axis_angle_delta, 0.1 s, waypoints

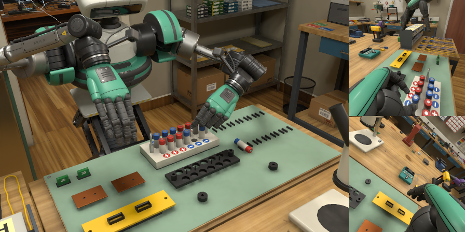R 573 -177 1091, 0 0 -100, 100 2 0, 96, tips 15 -12 123, 21 106 124, 4 106 125, -13 107 122, -28 104 102. L 503 70 986, -40 -46 -79, -65 75 -12, 12, tips 15 -28 125, 15 -66 125, 6 -44 73, -10 -40 66, -22 -40 59. Base. Camera 1207 -392 1475, -76 43 -49, 50 87 -3

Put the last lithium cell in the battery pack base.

right position: -0.1 0.0 0.0; thumb: 0.0 0.0 0.0; ring: 0.0 0.0 0.0
left position: 0.8 2.5 0.3; rotation: 0.40 -0.87 -0.28 20.2; gripper: 1.1; thumb: 0.0 0.1 0.0; index: -0.1 0.0 0.1; middle: 0.0 0.1 0.1; ring: 0.0 0.0 0.0; little: 0.1 0.1 0.1
base: 0.0 0.1 0.0
